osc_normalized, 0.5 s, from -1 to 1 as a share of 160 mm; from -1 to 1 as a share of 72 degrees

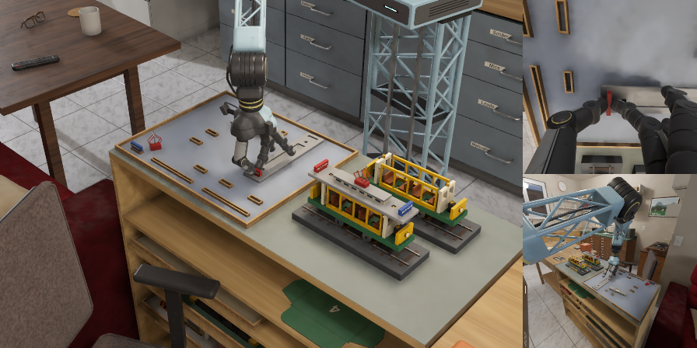R 775 321 903, -3 0 -100, -97 -23 3, 2, tips 0 -15 175, 30 95 176, 0 10 178, -30 108 171. Camera 1610 1631 1957, -45 -69 -57, -83 56 -2

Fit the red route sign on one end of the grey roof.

[0.005, 0.000, 0.002, 0.000, 0.000, 0.000, 0.94, 0.000, -0.088, 0.035, 0.000, 0.000, 0.000, 0.000, 0.141, 0.066, 0.000, 0.000, 0.000]
